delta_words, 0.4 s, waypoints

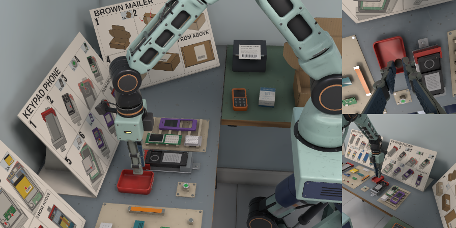R -129 804 830, 1 100 1, 13 -1 99, 17. Camera 870, -3 61 79, 100 5 0

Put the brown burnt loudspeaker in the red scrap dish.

R left 9 down 12 near 14 tipaway 0 close 8
